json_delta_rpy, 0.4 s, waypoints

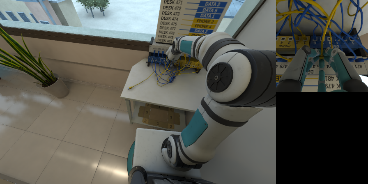R 705 -11 173, 65 -8 -76, 68 51 53, 17, tips 0 -15 144, 13 -3 146, 6 10 146, -14 17 145, -13 -5 147. Base. Camera 14 194 616, 58 5 -81, 9 -100 0

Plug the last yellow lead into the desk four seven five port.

{"arm": {"position": {"x": 6.5, "y": -1.9, "z": 1.0}, "rotation": {"roll": 0.0, "pitch": -1.2, "yaw": 0.1}, "grip": 0.01, "thumb": {"thumb_x": 0.0, "thumb_y": 10.2, "thumb_z": -6.0}, "index": {"index_x": -22.2, "index_y": 5.8, "index_z": -14.5}, "middle": {"middle_x": -13.0, "middle_y": -18.1, "middle_z": -15.5}, "ring": {"ring_x": 11.5, "ring_y": -13.4, "ring_z": -9.8}, "little": {"little_x": 22.3, "little_y": 9.2, "little_z": -15.9}}}
